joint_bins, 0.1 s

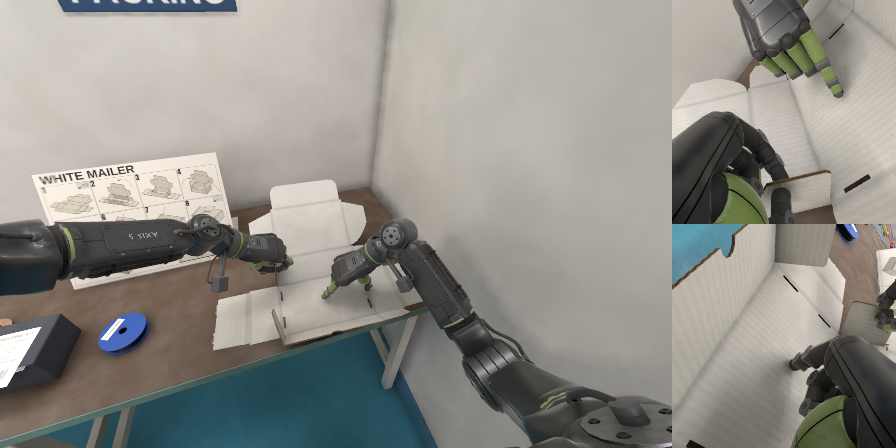R joints 25 24 -13 97 59 -92 -65, 479 -181 864, 18 -4 -98, 10 99 -2, 68, tips 16 -7 123, 16 107 123, 6 44 74, -10 40 66, -22 39 60. L joints 99 15 -129 73 -22 25 99, 559 -18 912, 22 -9 -97, 0 100 -10, 0, tips 15 -39 105, 19 -53 107, 7 -45 63, -10 -43 56, -22 -42 51. Torso joints 446. Base. Head -18 40. Camera 102 -26 1426, 73 -24 -64, -31 -95 0

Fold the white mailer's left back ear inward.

128 128 128 127 128 128 128 140 128 128 128 128 128 128 128 128 128 128 128 128 128 128 128 135 125 117 142 128 107 137 0 128 128 128 128 128 128 128 128 128 128 128 128 128 128 128 128 128 128 128 128 128
